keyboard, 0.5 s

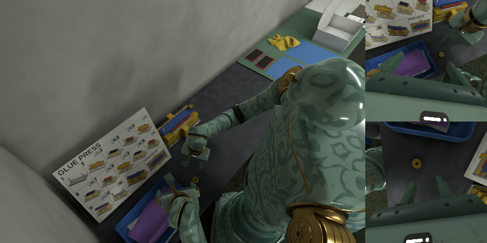R 51 910 447, -2 100 -6, -95 0 32, 51. L -25 779 284, -14 78 61, 97 -1 24, 110. Base. Camera 992, 0 80 60, 100 0 0

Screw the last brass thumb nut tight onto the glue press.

R> d1 f18 s28 k14 q15 j3
